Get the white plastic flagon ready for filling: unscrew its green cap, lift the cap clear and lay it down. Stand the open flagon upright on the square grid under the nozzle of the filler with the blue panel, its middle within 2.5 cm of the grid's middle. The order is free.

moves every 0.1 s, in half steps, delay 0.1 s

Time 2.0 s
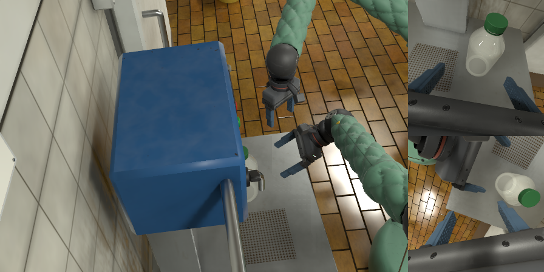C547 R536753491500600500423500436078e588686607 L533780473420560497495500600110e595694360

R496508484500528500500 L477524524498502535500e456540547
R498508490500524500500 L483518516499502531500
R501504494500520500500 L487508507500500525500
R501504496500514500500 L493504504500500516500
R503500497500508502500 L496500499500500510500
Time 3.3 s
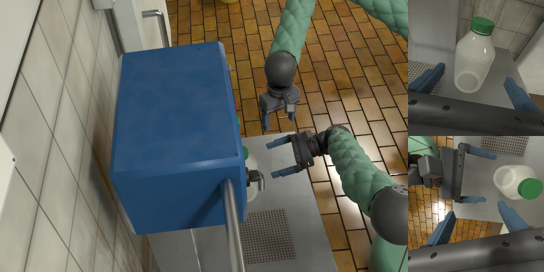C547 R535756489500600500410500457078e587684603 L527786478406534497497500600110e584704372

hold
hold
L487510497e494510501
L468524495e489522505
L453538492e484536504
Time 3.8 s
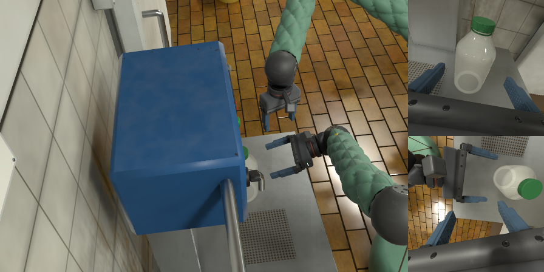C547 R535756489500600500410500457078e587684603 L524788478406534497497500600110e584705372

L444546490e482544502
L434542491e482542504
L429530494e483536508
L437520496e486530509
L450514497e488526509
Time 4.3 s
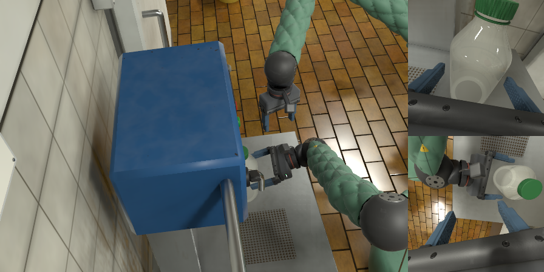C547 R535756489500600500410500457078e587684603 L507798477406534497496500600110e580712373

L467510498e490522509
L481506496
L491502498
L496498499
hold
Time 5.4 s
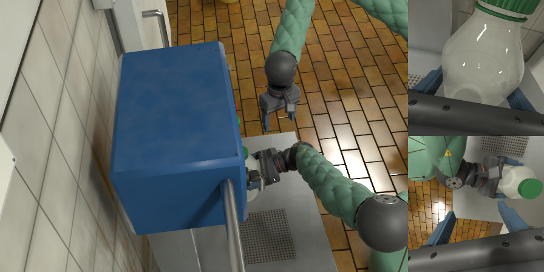C547 R535756489500600500410500457078e587684603 L501800476406534497497500600097e579715374

hold
L506492501500500500493
L515486505500500500504
L534484513500498500500e496496511
L554484520e494496518
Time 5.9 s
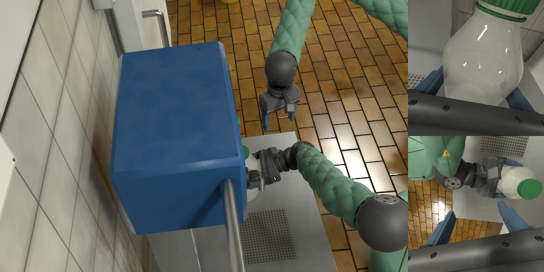C547 R535756489500600500410500457078e587684603 L502800477406534497497500600095e579714374

L577488529500496500500e488500529
L590494534500496500500e485504534
L591500536500496500500e482510539
L584504534500496500500e481514541
L566508526500496500500e482518537
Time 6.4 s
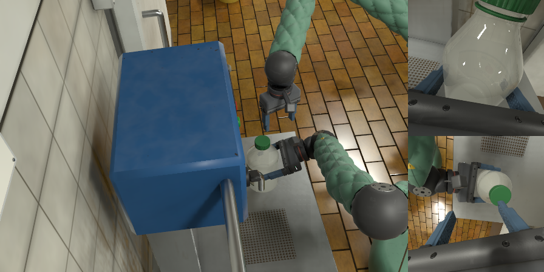C547 R535756489500600500410500457078e587684603 L523798485406534494493500600095e577712383

L544508514e487518526
R503498497 L524506507
L511504502
hold
hold
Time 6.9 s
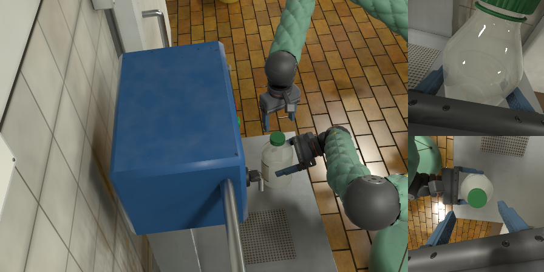C547 R535756489500600500410500457078e587684603 L531800488406534492492500600095e575714386

hold
R502514500
R501532498
R500550500e480526492
R500558500500500500482e478528493
R502554500e478528493 L504498499
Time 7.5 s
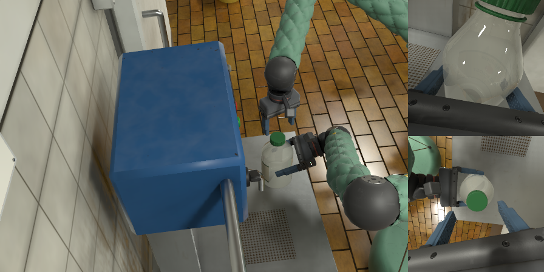C547 R534763489500600500410500457078e585687603 L531800488406534493492500600095e575714386

R503544497e480526492
R503528497e484522493
R501516498e486518493
R502506500e488514493
R502502500e490510494
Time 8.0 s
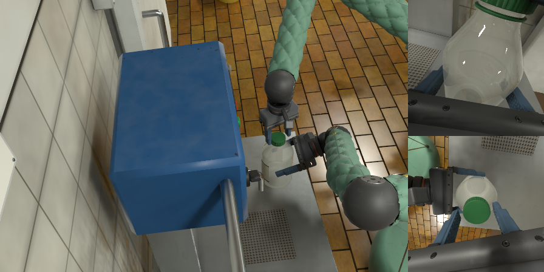C547 R534773489500600500410500457060e583690602 L531800488406534493492500600095e575714387

hold
R501498498
R501498498500500500460
R501498498500500500460
R503498497500500500460
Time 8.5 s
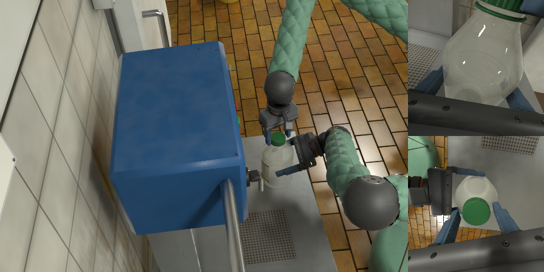C547 R534773489500600500410500457054e583690602 L531800488406534493492500600095e575714387

R503498497500500500460
R503498497500500500490
R501498498500500500490
R503498497500500500490
hold
R504498499
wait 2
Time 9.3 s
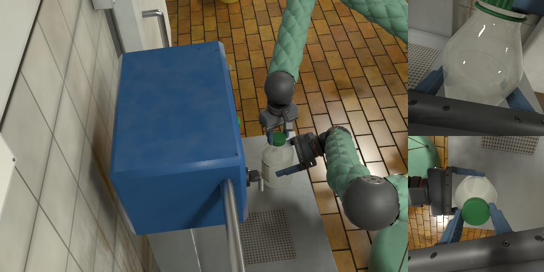C547 R534773489500600500410500457046e583690602 L531800488406534493492500600095e575714387

hold
R501498498500478500500
R501498498500452500500
R502498500500420500500e482536504
R504498499500396500500
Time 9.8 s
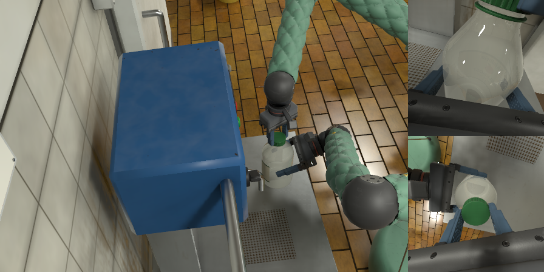C547 R534773489500600500426500433046e581693604 L531800488407534491490500600095e574715387

R504498499500386500500e481544505 L502498500500504500500
R503498497500384500500
R503498497500388500500e482540502
R503498497500386500500
R504498499500390498500e482542502
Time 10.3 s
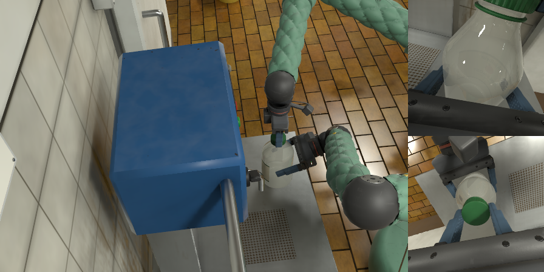C547 R534773489499600500517500401046e579702606 L531800489406534492492500600095e575714387

R504498499500386498500
R502498500500388500500e484540500
R502498500502388500500
R504498499502386500500e485536497
R504498499502386500500
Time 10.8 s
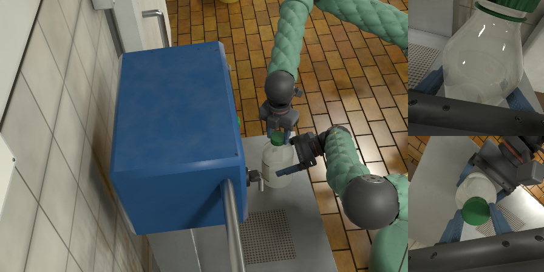C547 R534773489500600500593500462046e576710608 L531800489406534492492500600095e575714387

R502498500502390500500e487532497
R502498500502388500500
R502498500502386500500e489528496
R502498500502386500500
R502498500502386500500e489528496
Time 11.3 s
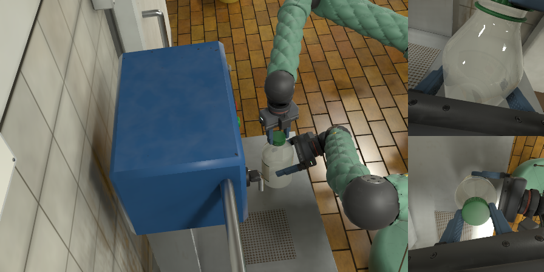C547 R535773489500600499588500548046e575716608 L531800489406535492492500600095e575714387

R502498500502388500500
R502498500500386502500e488530494
R502498500500388502500
R502496500500390500500e490526494 L501498498
R502496500502386500500
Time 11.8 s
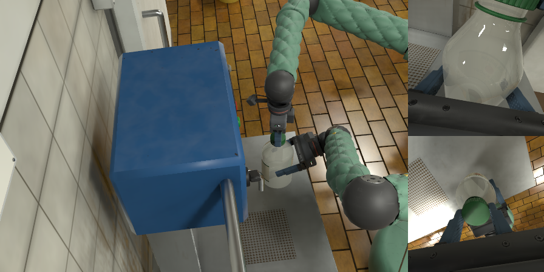C547 R535773489500600499507501600046e573722609 L531800489406534492492500600095e575714387

R501496498500386502500e490526492
R501494498500394502500
R502492500500416500500e492518492
R502490500500446500500e494510493
R501490498500474500500
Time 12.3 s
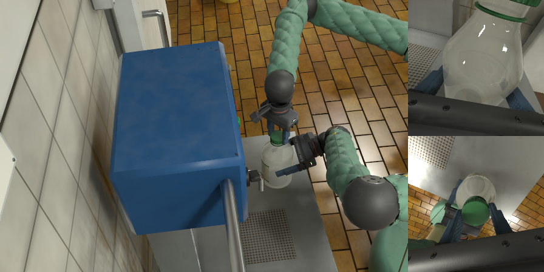C547 R535772489500600500428500569046e572726609 L531800488406534492492500600095e575714387

hold
hold
hold
R504482499
R504466499 L501496496
R502456500 L498488484500498500500
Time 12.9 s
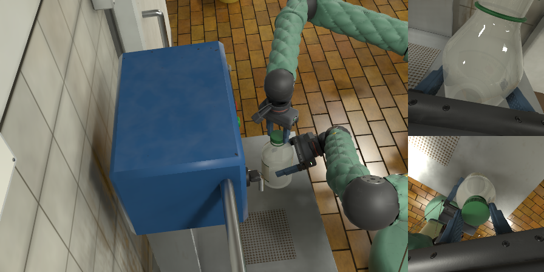C547 R535769489500600500423500564046e572725609 L531800488406534492492500600095e575714386

R500460500 L492482467500496500500
R499470506 L484480442500494500500e520492452
R497486513 L479484421500492502500e525492441
R493510522 L474488405500488502500e529496430
R492532527e504522518 L472494398500488500500e532504425
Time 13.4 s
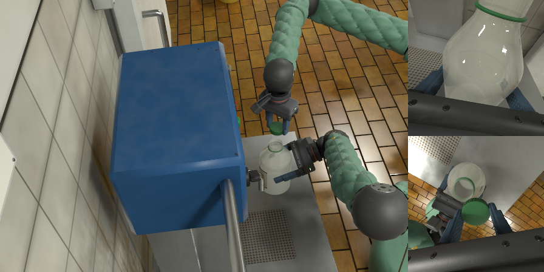C547 R534763491500600500423500564046e573724610 L527797475407534488487500599095e580711374

R490564529e505536519 L471498394500488500500e534506426
R490586527e503548520 L471498392500488500500e538506423
R491600523e500558516 L471498392500488500500e539532413
R494600518e497558513 L472498396500488500500e540552407
R498602511e495556505 L475502403500488500500e536544424
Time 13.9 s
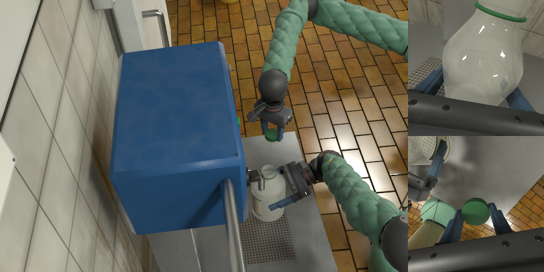C547 R531780498500600500423500564046e575732616 L520797451408534479477500597095e589712357

R501602506e494556501 L478502417500490500500e530524446
R502600501e490558494 L484506442500494502500
R502598501e490554494 L489508463500496502500e510536473
R500590500e492548492 L496510482e502550481
R500578500e494544491 L501508494e498544490
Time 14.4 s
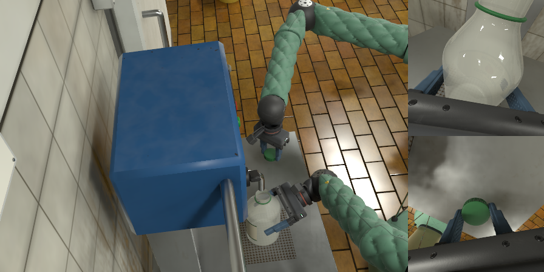C547 R530810500500600500423500564046e574746617 L514800432410534472470500595095e597722341

R502556500 L502502500e495526497
R504540501 Le496514499
R502520501
R502512500
hold
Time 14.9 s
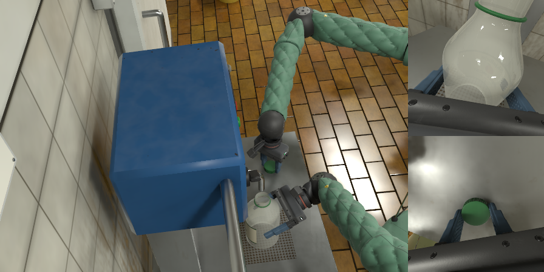C547 R530822499500600500423500564046e574751617 L514800432410534472470500595095e597725339

R502500500
L502498500
hold
R502500500500500500526 L502498500500500500515
R502498500
R502496500 L502496500
hold
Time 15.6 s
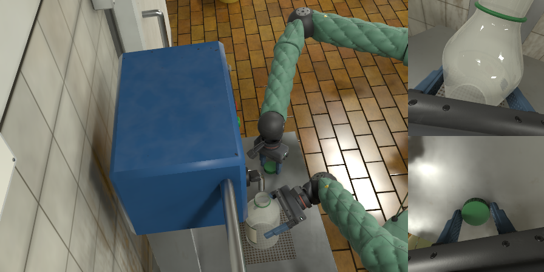C547 R530822499500600500423500564063e574751617 L514800432410534472470500595102e597725339

R502490500 L504492501
R502478501 L518488506
R502462501 L533482511
R502436500 L556470518e500490502
R502414500 L573458522e501478506
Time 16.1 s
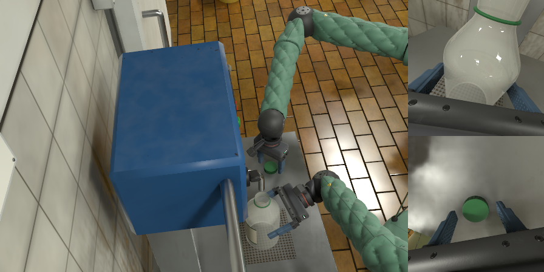C547 R530817500500600500423500564072e574748617 L518798433410534472470500595110e598723339

R502400500 L582448526e502474508
R502404500 L577446523e502478508
R502420500 L562452518e501480506
R502444500 L542464513
R500470500 L522480507
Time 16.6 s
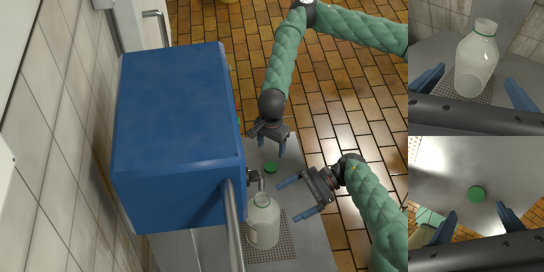C547 R530795499500600500423500564072e575739618 L536786438410534472470500595110e600716340

hold
R502498500
hold
hold
hold
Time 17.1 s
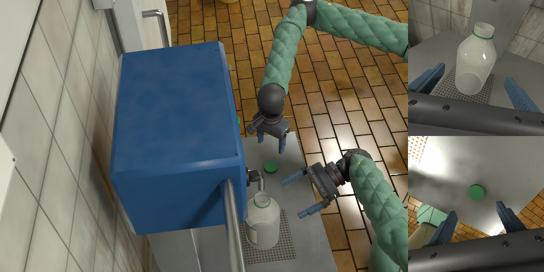C547 R530793499500600500423500564072e575738617 L538785439410534472470500595110e600716340

L502496501
R502498501
L502498501
hold
hold
hold
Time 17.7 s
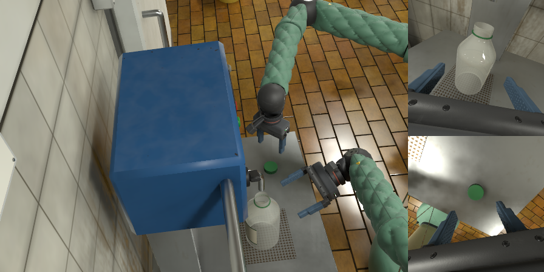C547 R530793500500600500423500564072e575738618 L538785439410534472470500595110e600716340

hold
hold
hold
hold
hold
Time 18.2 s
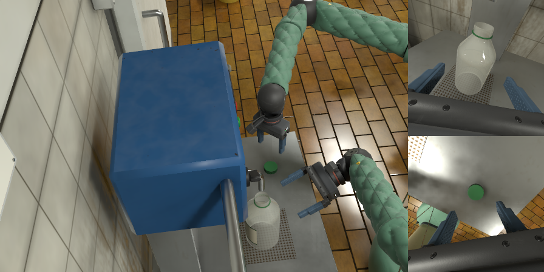C547 R530793500500600500423500564072e575738618 L538785439410534472470500595110e600716340

done
